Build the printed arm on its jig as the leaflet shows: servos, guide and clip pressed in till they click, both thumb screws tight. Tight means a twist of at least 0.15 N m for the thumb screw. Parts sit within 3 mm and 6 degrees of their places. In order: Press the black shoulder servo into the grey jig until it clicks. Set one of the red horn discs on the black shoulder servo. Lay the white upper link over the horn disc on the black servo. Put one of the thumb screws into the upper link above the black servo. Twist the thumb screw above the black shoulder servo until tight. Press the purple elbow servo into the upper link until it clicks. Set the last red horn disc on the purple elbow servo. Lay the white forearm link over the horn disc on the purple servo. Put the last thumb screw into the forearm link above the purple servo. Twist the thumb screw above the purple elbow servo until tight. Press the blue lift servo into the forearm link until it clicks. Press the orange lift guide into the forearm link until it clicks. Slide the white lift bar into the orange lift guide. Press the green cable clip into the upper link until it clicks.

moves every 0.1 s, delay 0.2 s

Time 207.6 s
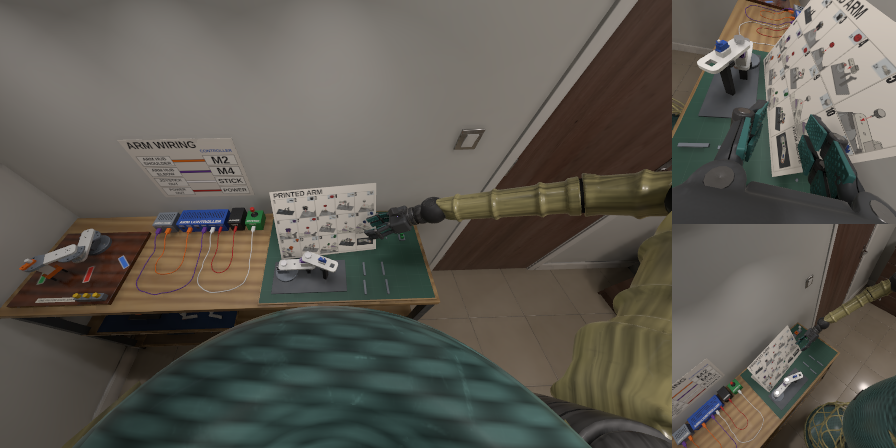C553 R540676378423562514518501598052e659567308 E504552

R532515535500494499500
R527517538500494499505
R522517542500494499500
R519522541500494499500
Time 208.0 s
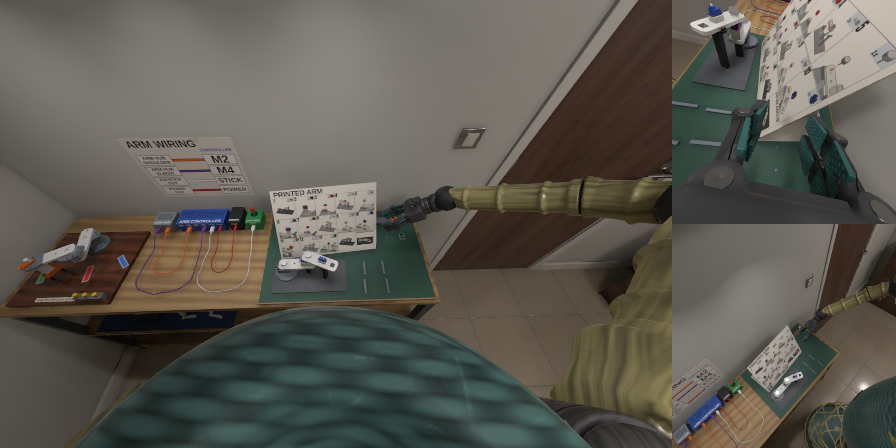C553 R556681393423563506509501600052e657573311 E504552

R517525540500494498497e475526525
R516528536501494498500
R512528526501496499500
R507524515
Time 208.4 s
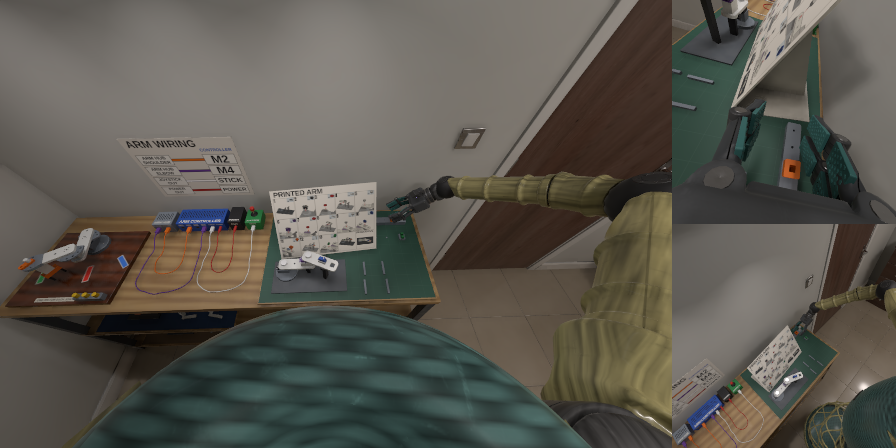C553 R566692410423564498499502600054e646586322 E504552

R503513506500500499500
hold
hold
hold
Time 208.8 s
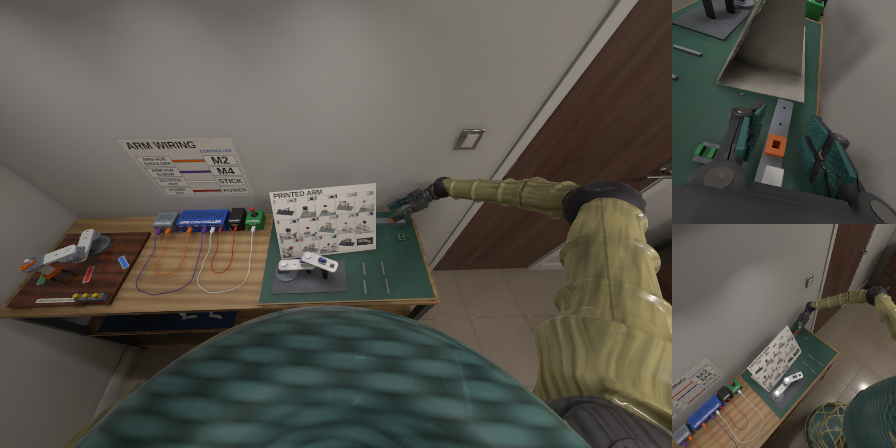C553 R568701416424564496496502600054e641591326 E504552

R500507499501500500487
R500513498501500500486
R500514498
R500512499
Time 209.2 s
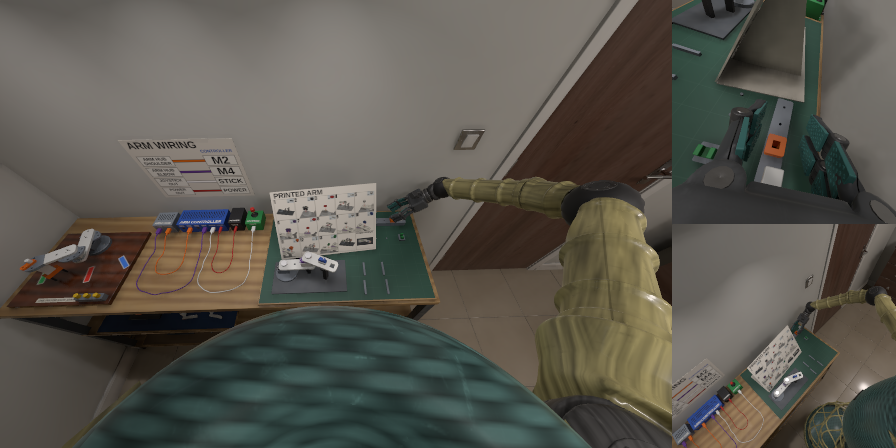C553 R569702416424565497496501600048e641593326 E504552

R499507500
hold
hold
R500500499500500500460
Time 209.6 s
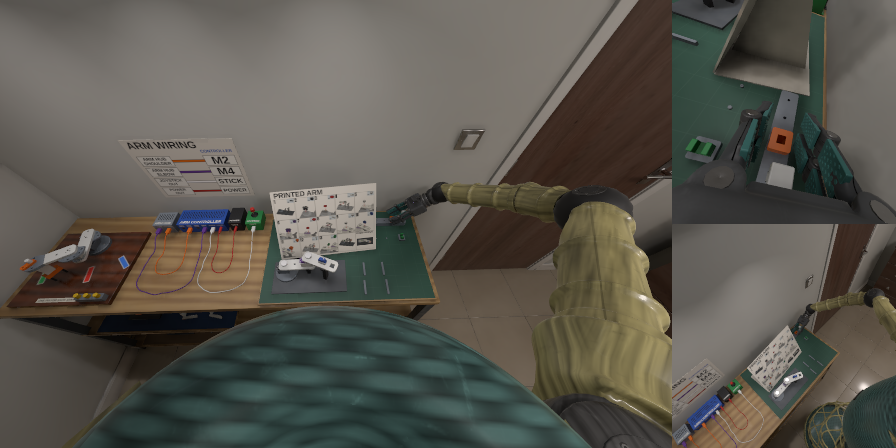C553 R569707415424565497496501600040e640595326 E504552

hold
hold
R499500500
hold
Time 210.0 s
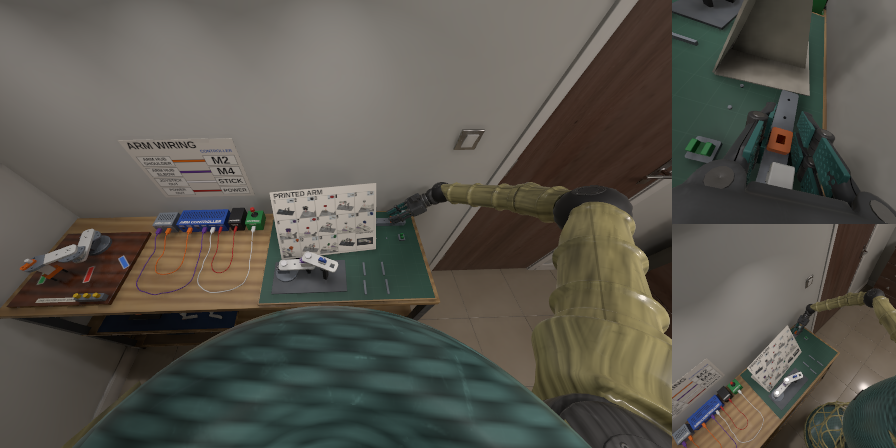C553 R569707415424565497496501600027e640595326 E504552

hold
R499492500
R499485500
R499481500
R498481497e509490493
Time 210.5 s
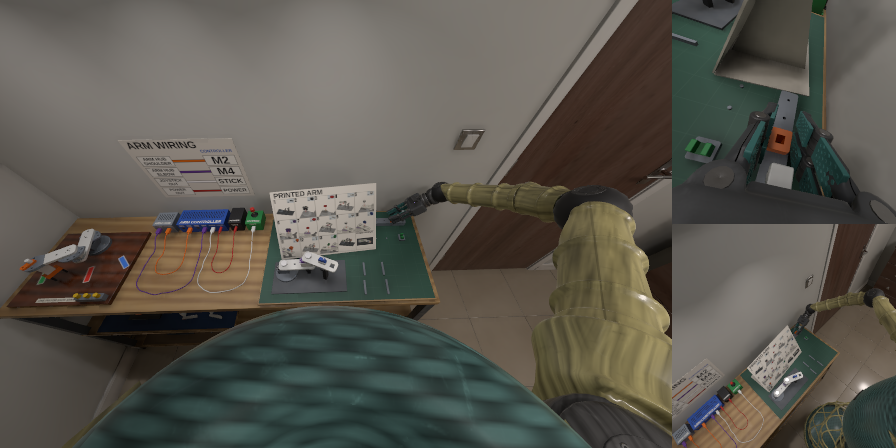C553 R569705415424565497496501600027e641593326 E504552

R495478490500502500500e514484490
R491473481500503500500e520477484
R485473470500504500500e523474480
R480476462500505501500
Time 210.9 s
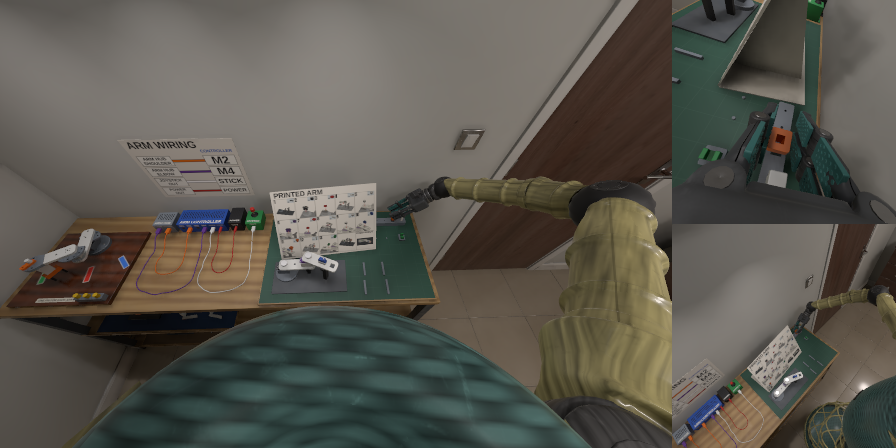C553 R567696413424565499498500600027e647585321 E504552

R477479460500505501500
R475481460500505501500
R472483461499505501500
R470485463499505501500e509485489
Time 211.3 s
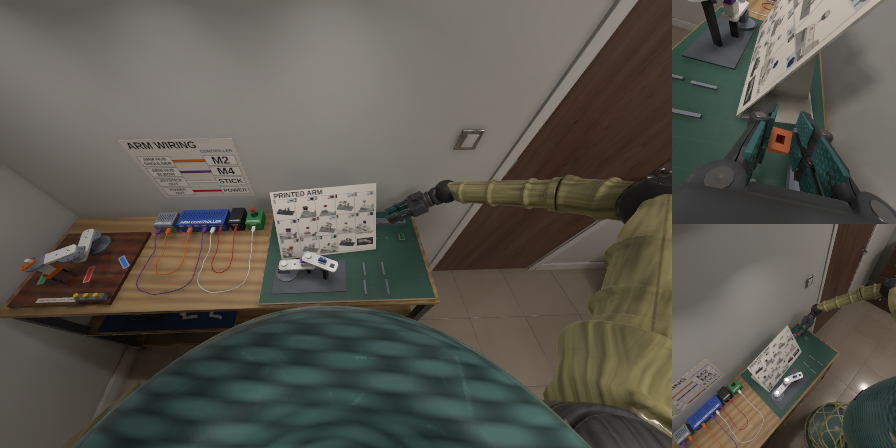C553 R558686397424565505506500600027e656574312 E504552

R467486465500505500500e505486493
R464488466500505500500e499483500
R462489467499505500500e495483505
R461488469499505500500e490482510
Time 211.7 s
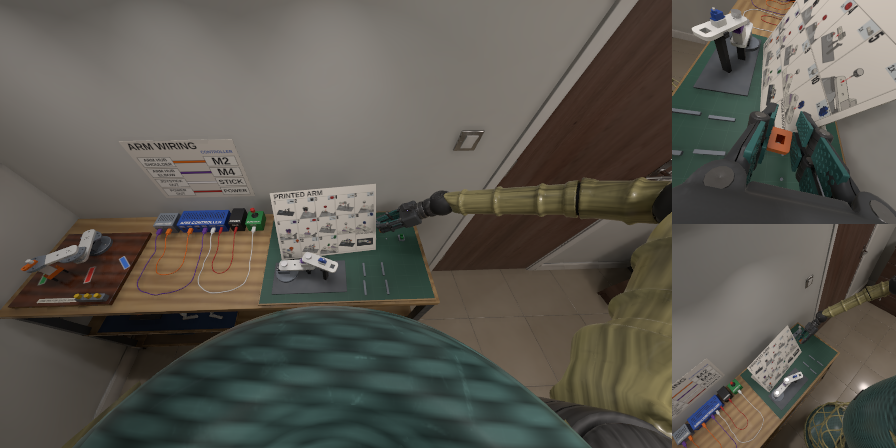C553 R545679381424564512515500599027e658567310 E504552

R461489469500505500500e486481514
R461490468500505500500e481481518
R461490469500505500500
R460490469500505500500
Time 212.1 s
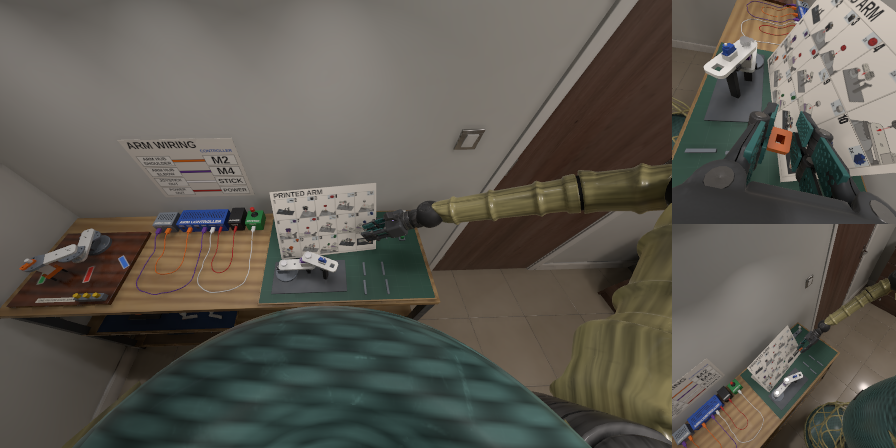C553 R528674367425564518523500597027e652559315 E504552

R460491469499505500500
R461492469500505500500
R462494469500505500500
R464498470500505500500
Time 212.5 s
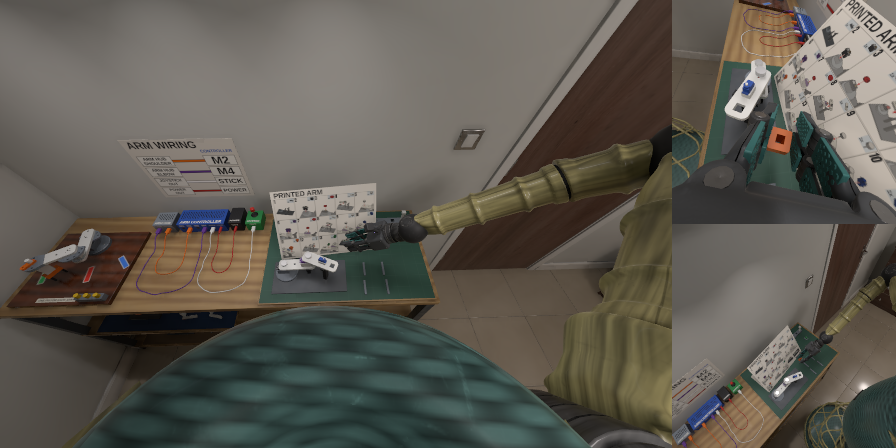C553 R511670354427565523531501595027e639552327 E504552

R473505478
R484510488500502501500
R494508495
hold
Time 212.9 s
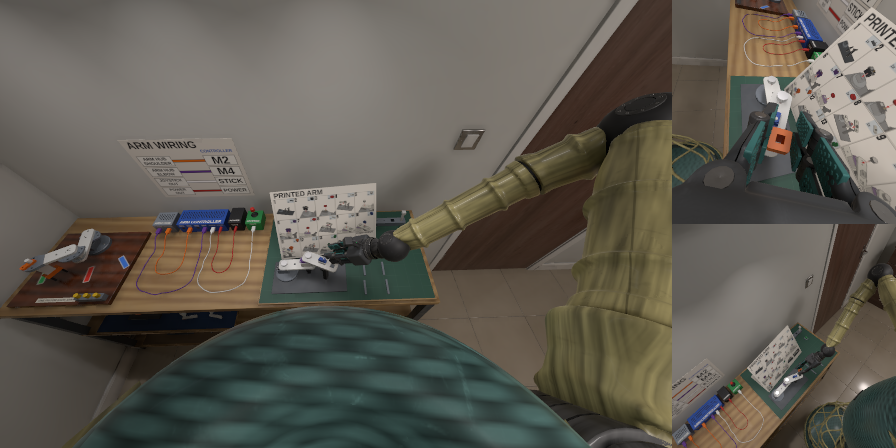C553 R498671343429565528537500593027e629555336 E504552

hold
hold
hold
hold
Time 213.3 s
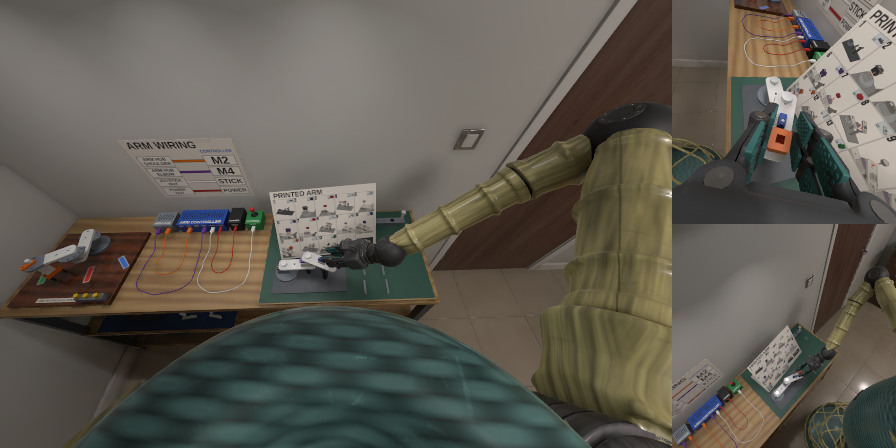C553 R497672342428564528537501593027e629557336 E504552

R500502499
R500504499499500500500
R500504500
R500503500
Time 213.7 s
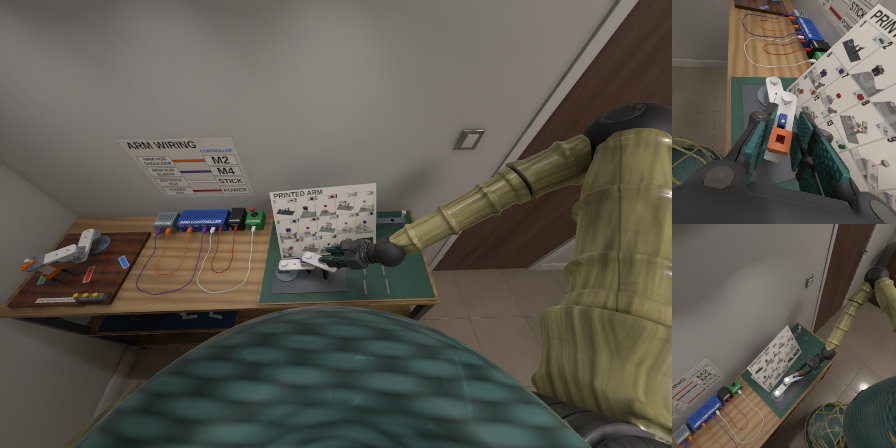C553 R497673342428564528537501593027e629557336 E504552

hold
R500500500
hold
hold
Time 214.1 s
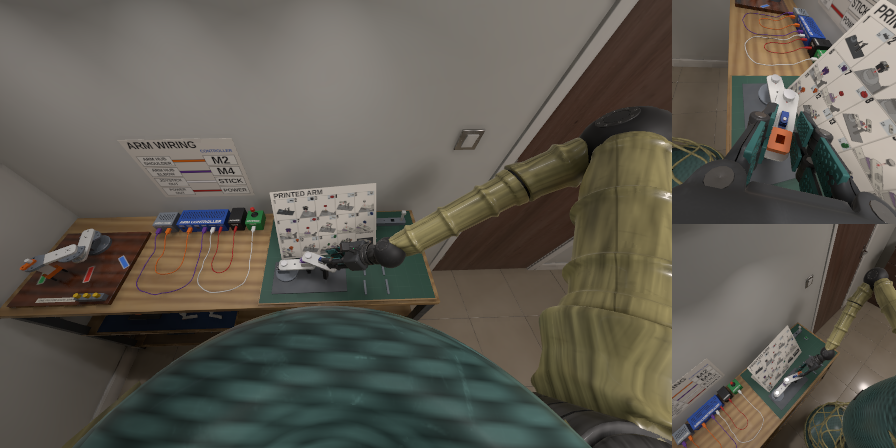C553 R497674342428564527537502593027e629558336 E504552

R500502500
R500503500
R500503500
R500503500
hold
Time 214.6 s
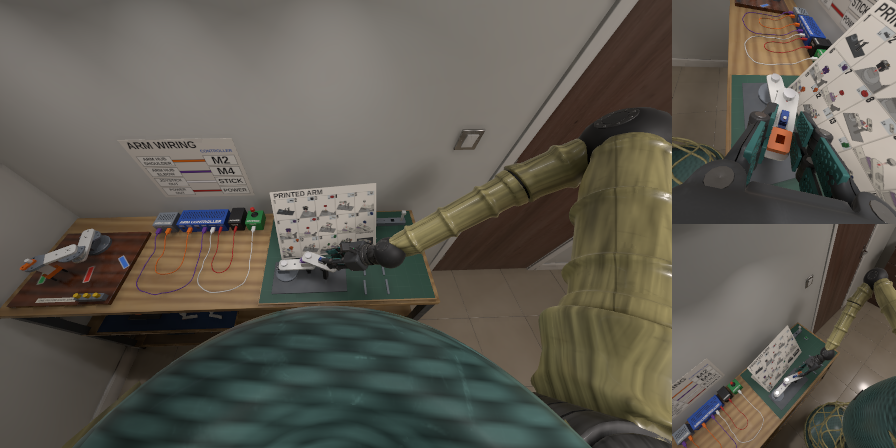C553 R497675342428564527537502593027e629559336 E504552

hold
hold
R499505500501500499500
R499510500
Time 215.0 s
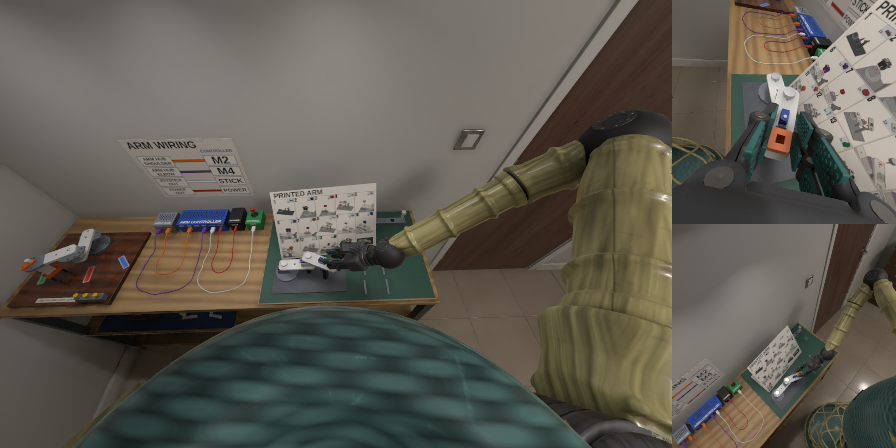C553 R497676342428564527537502593027e629560336 E504552

R499510500500500499500
R500506500
R500504500
R500505500
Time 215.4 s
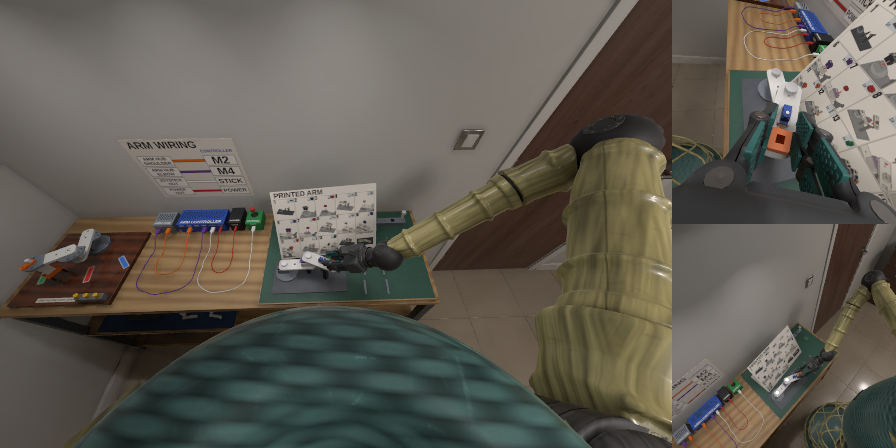C553 R497679342429565528537501593027e628562337 E504552

hold
hold
R500502500
R499501500
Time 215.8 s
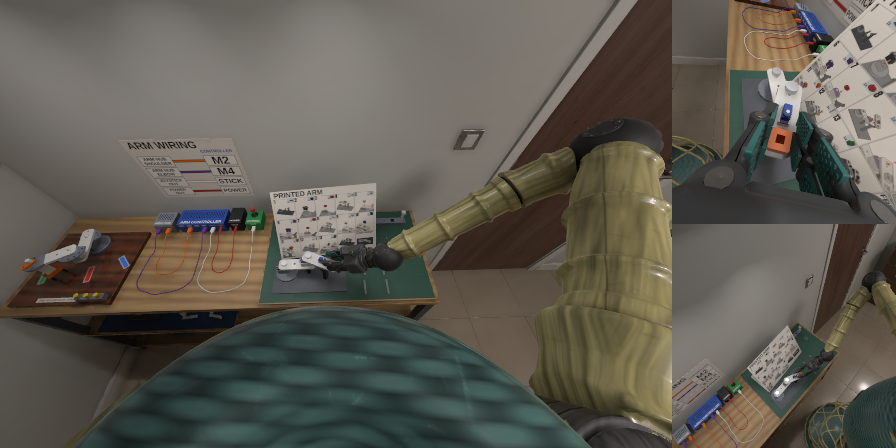C553 R497680342429564528537501593027e629564337 E504552

R499500500
hold
R500499500
hold
hold
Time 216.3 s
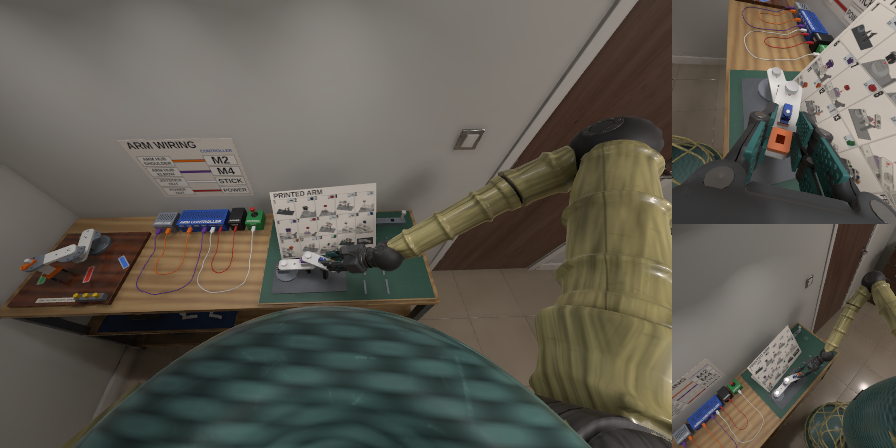C553 R497679342429565528537501593027e628563337 E504552

R500500500500500500514
R500500500500500500511
hold
R499500500
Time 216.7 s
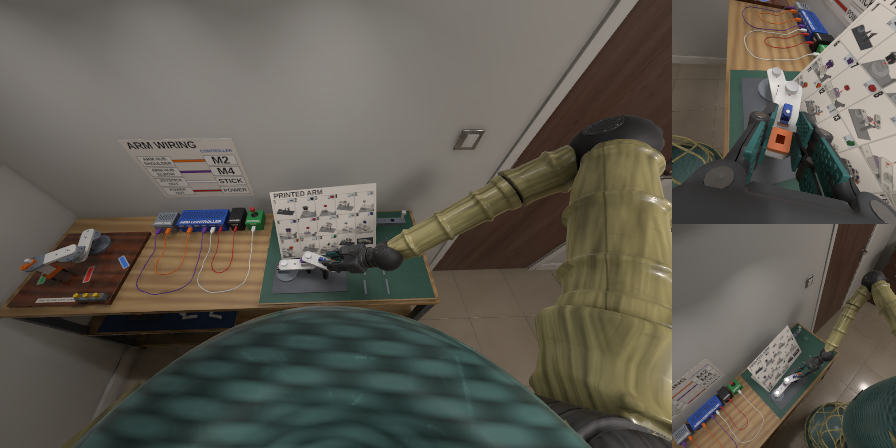C553 R497679342429565527537501593035e629563337 E504552

hold
hold
hold
R503487502500501500500
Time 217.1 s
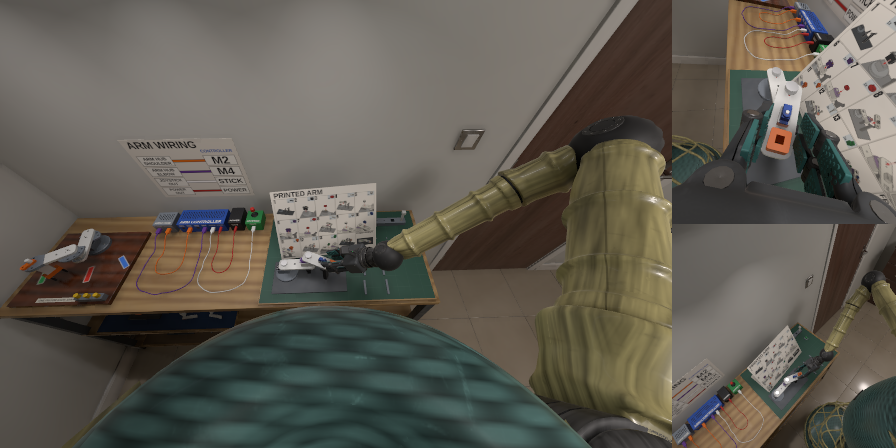C553 R497679342429565528537501593038e628563337 E504552

R508476507500504500500
R521480519500509500500
R533491530500513500500e523487481
R539499535500515500500
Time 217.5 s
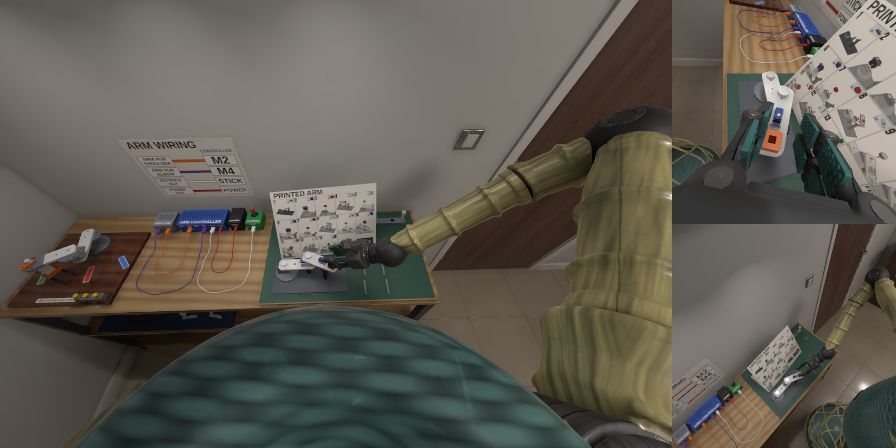C553 R502672346431565532543501590038e633556333 E504552

R540503536500516500505
R540505536500516500500
R540505534501516500500
R540505535501516499500
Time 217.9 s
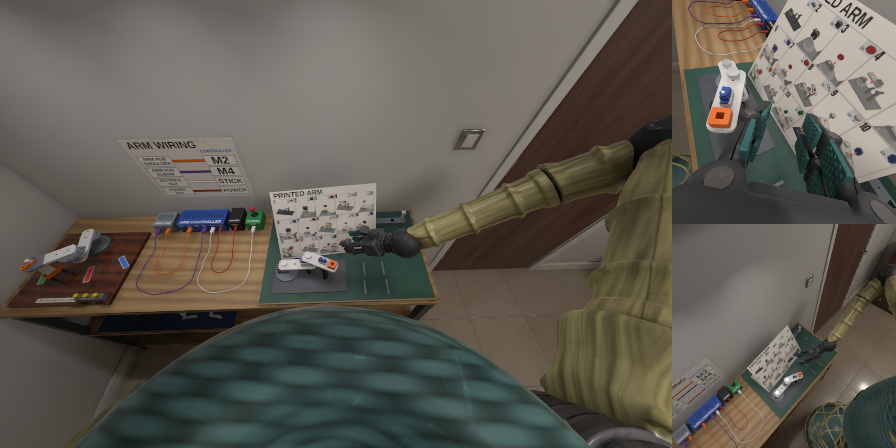C553 R519673361440565547563502578043e643556324 E504552

R540505535500516499500
R541506536500517500500e511502489
R540506535500517500500e509503491
R539506535501516500500e506503494
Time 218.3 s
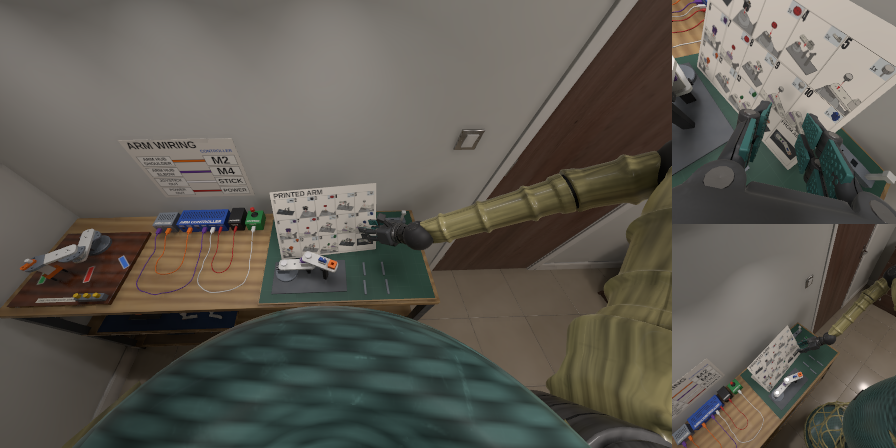C553 R537675377454565560580501560043e650557317 E504552

R539506535501516499500e503503497
R538507536500516499500e502502499
R538507537500516500500e501504500
R537508536500516500500
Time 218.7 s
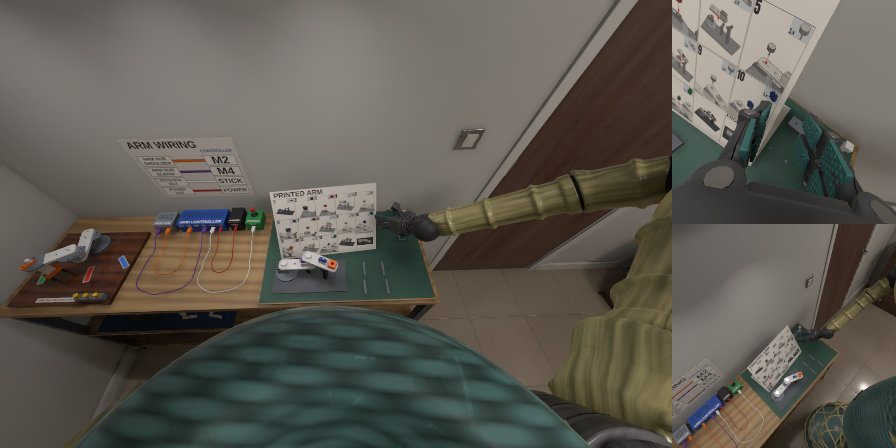C553 R555678393469565570592501539043e652558315 E504552

R537509537500517499500
R536511537500516499500
R533513535500515499500
R525516527501512499500
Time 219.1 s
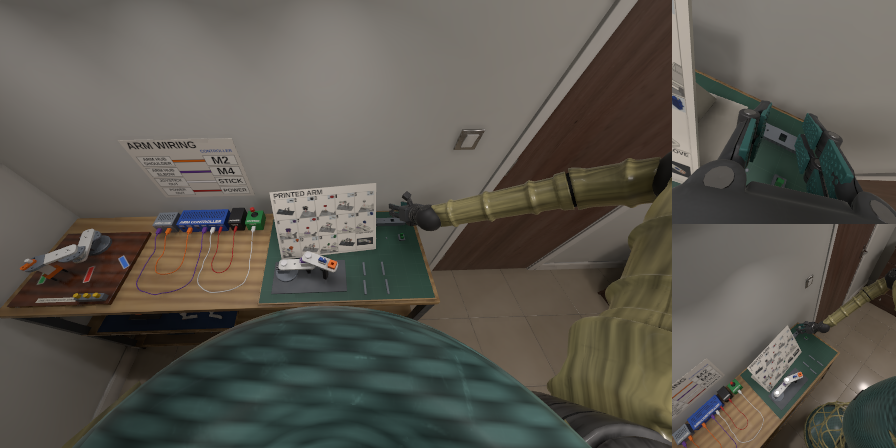C553 R571683409487565575599501516043e651561317 E504552

R516516517501508500500
R507511507500504500500
R501502502
hold
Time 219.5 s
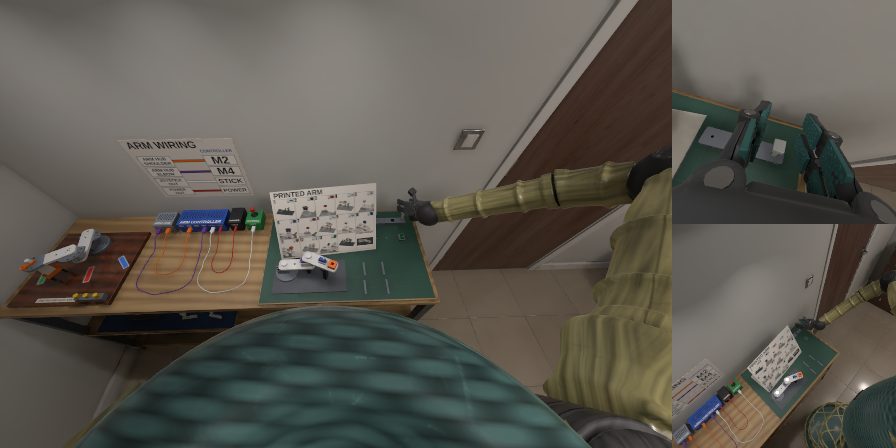C553 R580689417497565576600501504043e648566320 E504552

hold
hold
hold
R500507499500500500487
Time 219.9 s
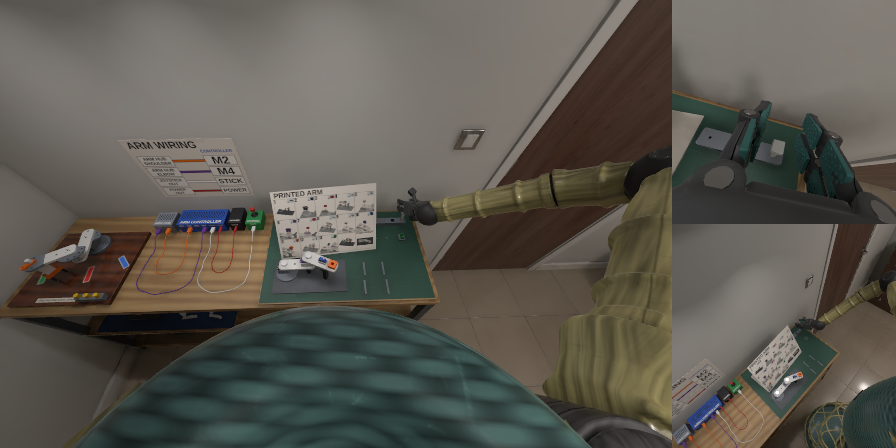C553 R580689417497565576600501504043e648566320 E504552

R501512499
R501514499500500499500
R500511500e495507505
R499507499e497505503
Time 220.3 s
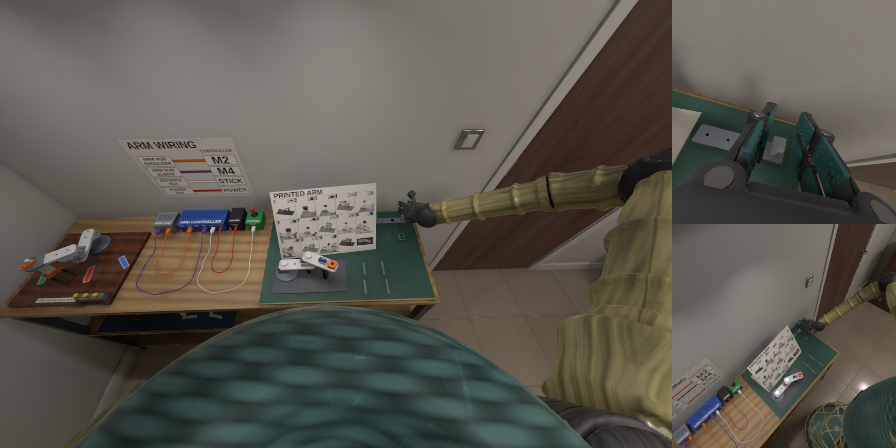C553 R580693417497565576600500504030e648569321 E504552

Re499501501
hold
R499500500500500500470
hold
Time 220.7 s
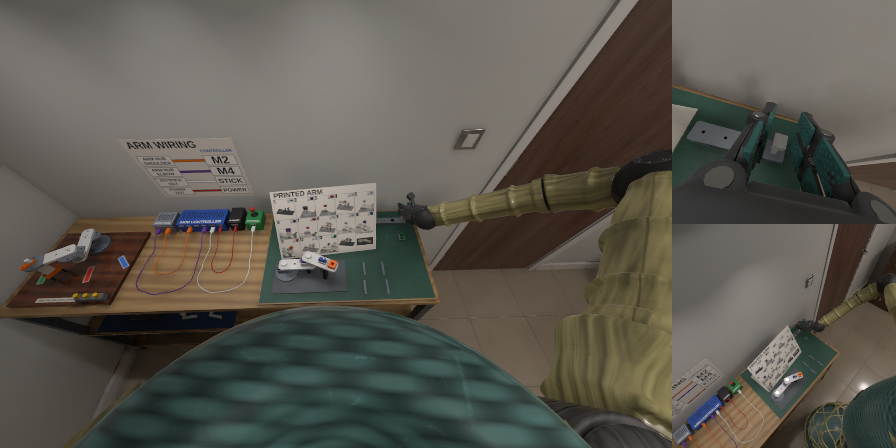C553 R580695417497565576600500504030e647570322 E504552

hold
hold
R500499499
hold
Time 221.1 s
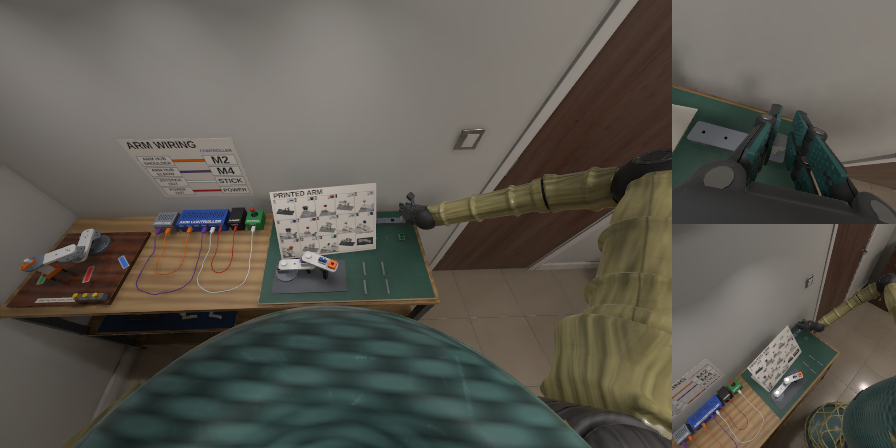C553 R580695417497565576600500504017e647570322 E504552

hold
hold
R499492500
R499484500
R499481500
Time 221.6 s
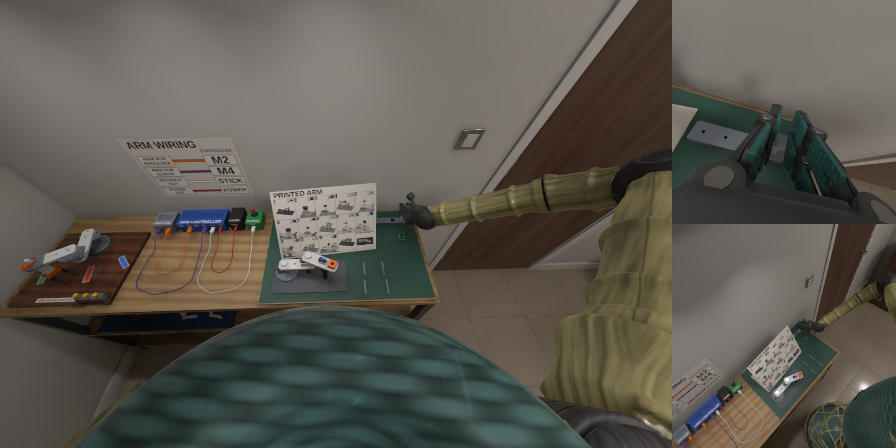C553 R580694417497565576600500504017e647569322 E504552

R498480499
R492477493500501500500
R484474485500502500500
R474475476500504500500
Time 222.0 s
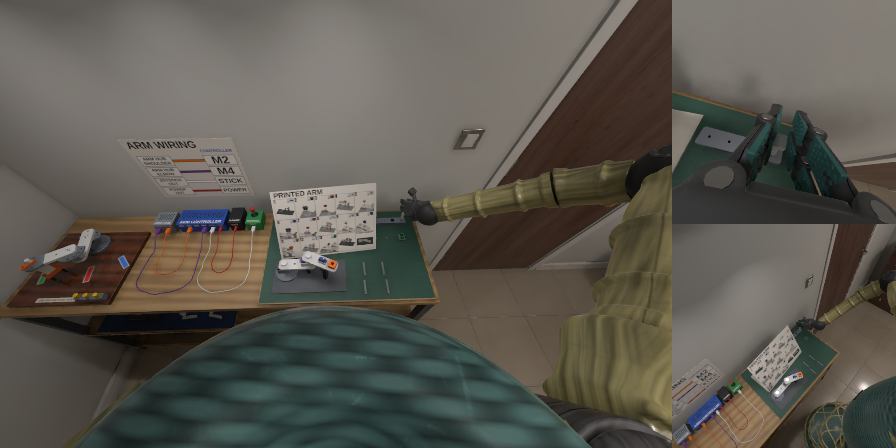C553 R580686416497565576600500503017e648562320 E504552

R466478469500506500500e490486508
R462482466500506500500
R462483466500506499500
R462485464500506499500
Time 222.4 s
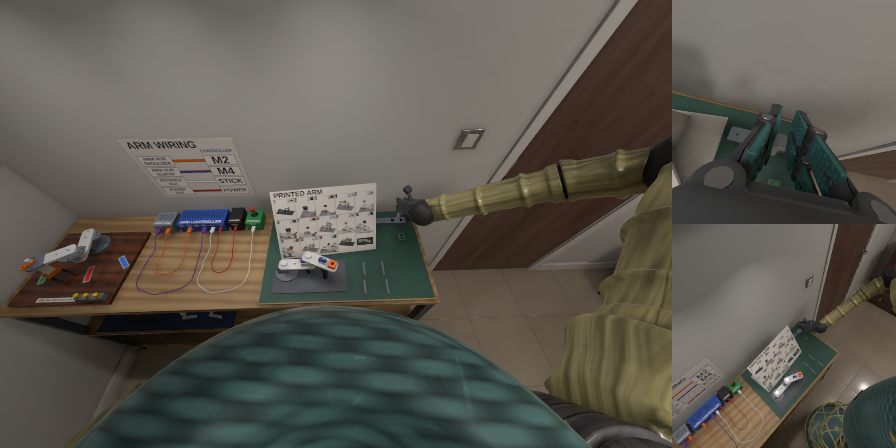C553 R568676405502565576600500497017e645557322 E504552

R461486464500506500500
R460486465500506500500
R460486466499506500500e470498523
R460486466499506500500e467498524
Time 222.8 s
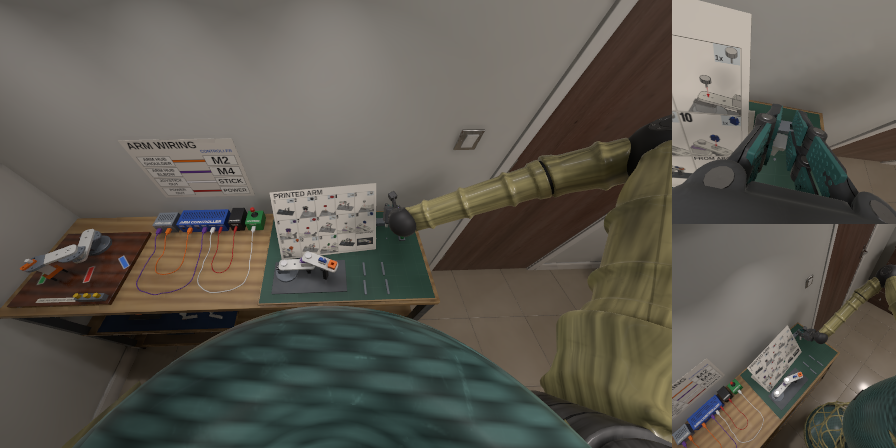C553 R551669390509565576599500488017e637556330 E504552

R460486465500506500500e463502525
R460486465500506499500
R459486465500506499500
R459487465500506500500
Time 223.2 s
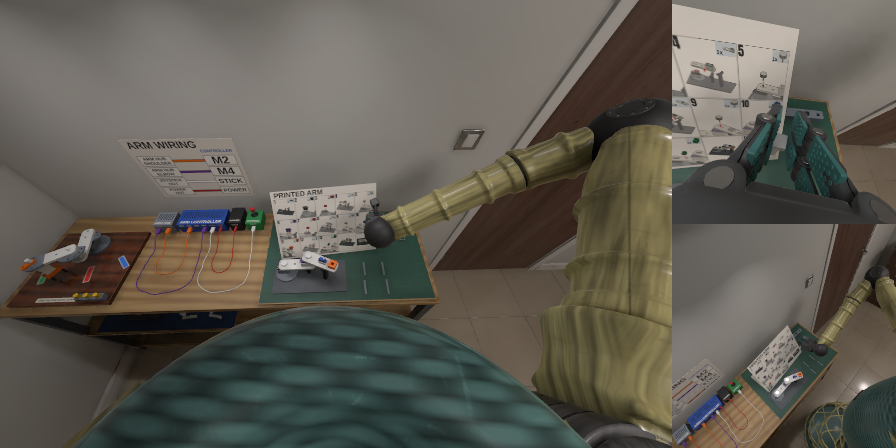C553 R534662375515565574598500480017e622556340 E504552

R459487465500506500500
R459488465500506500500
R459488465500506500500
R459490465500506500500
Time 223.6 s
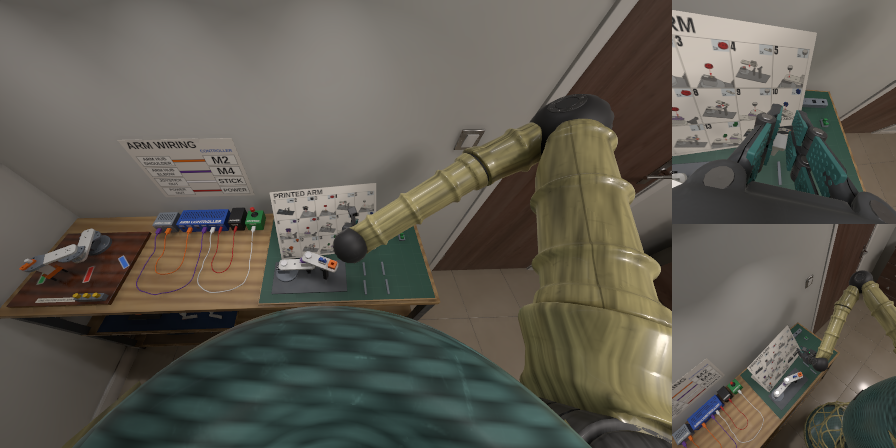C553 R517656359522565573596500472017e602560350 E504552

R461494467500506500500e442516516
R471503475e449508511
R482510485500502499500e460498507
R492508492500502500500e475496503
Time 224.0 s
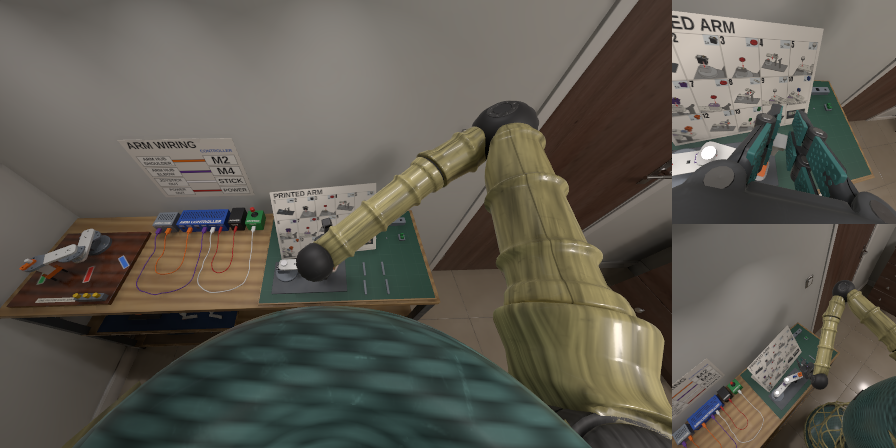C553 R500653345527565571593500464017e579565357 E504552

R497503497
hold
hold
R502502501
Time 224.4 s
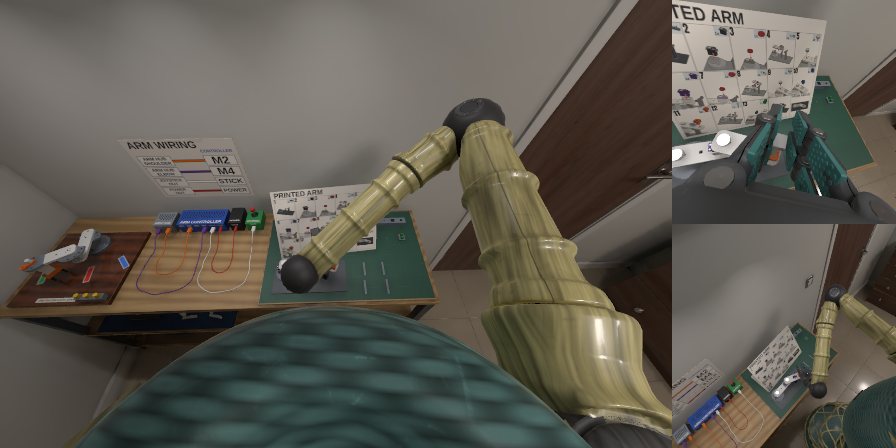C553 R497656342529565570592500462017e573565358 E504552

R503504501501500501500
R503505501
R501504500
R500502500
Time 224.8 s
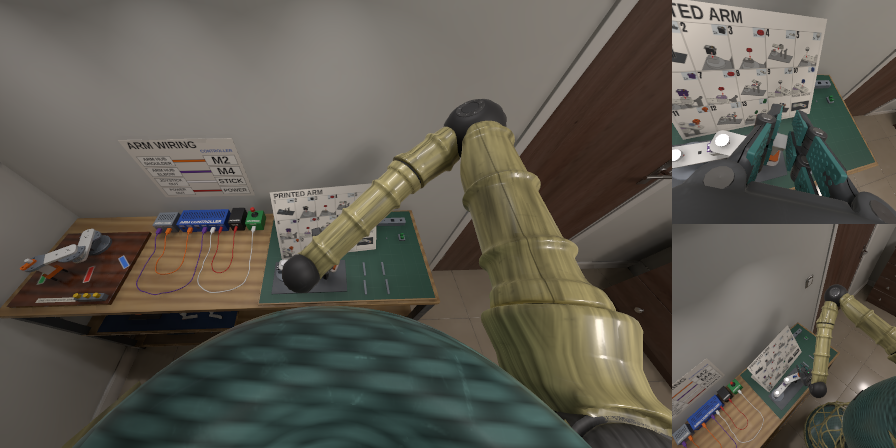C553 R498657343529565571592501462017e574565358 E504552

hold
hold
R500501499500501501500
R500503499
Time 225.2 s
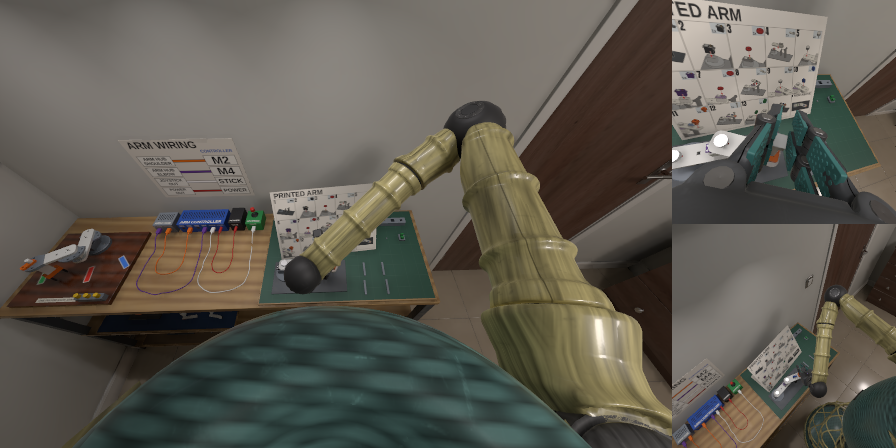C553 R498658343528565571592501462017e574566358 E504552

R500504500
R500503500
hold
hold
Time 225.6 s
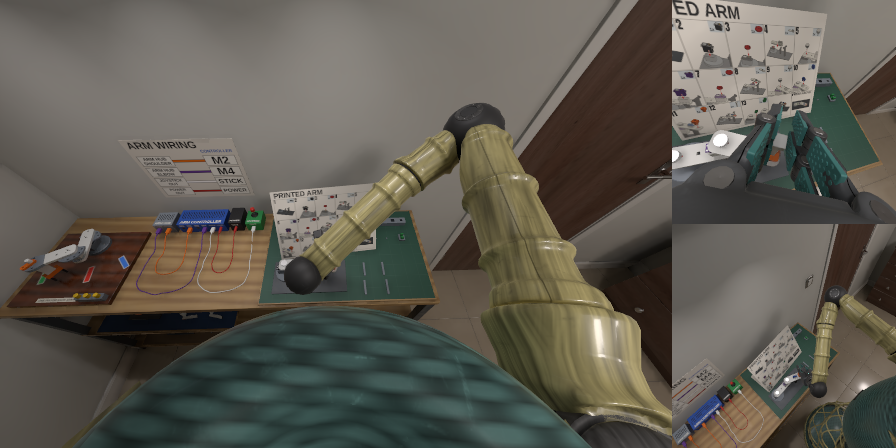C553 R498659343529565570592502461017e574567358 E504552

R499500500
hold
hold
hold
R500501500
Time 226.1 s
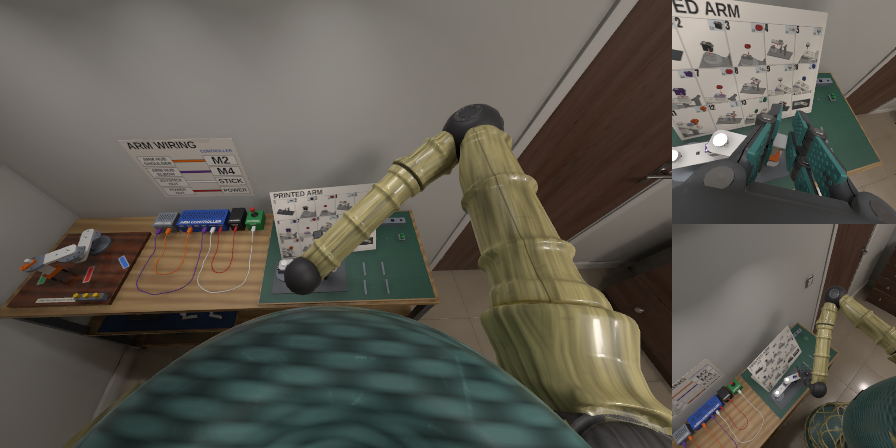C553 R498659343529565570592501461017e574567358 E504552

R500502500
hold
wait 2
R500508500
R500516500
